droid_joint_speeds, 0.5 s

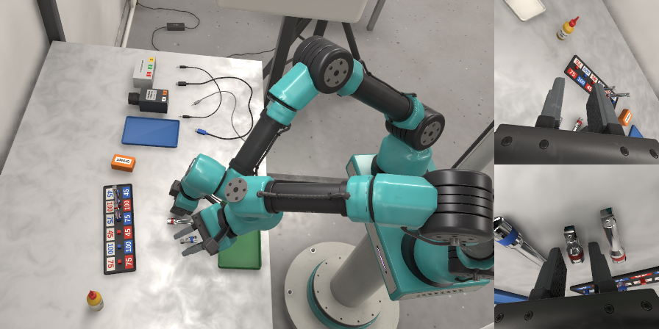R joints -18 54 94 -57 36 82, 738 -59 21, 30 -10 -95, 32 95 0, 30. L joints -14 35 92 85 -27 122, 739 138 199, 82 7 -57, 39 -81 45, 30. Camera 786 555 1092, -20 -56 -81, -98 15 13

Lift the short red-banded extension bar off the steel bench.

[0.00, 0.01, 0.00, 0.00, 0.00, 0.00, 1.00, 0.00, 0.00, 0.00, 0.00, 0.00, 0.00, 0.68]
